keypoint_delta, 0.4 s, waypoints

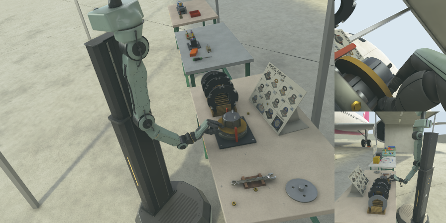R 134 1075 1297, 95 30 -7, 31 -92 24, 0, tips 24 43 149, 22 68 150, 8 54 76, -14 52 67. Base. Camera 1156, -11 56 82, 98 19 0

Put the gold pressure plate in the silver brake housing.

R500501500500503500500503500t500532487i506470486m500500500r500500500
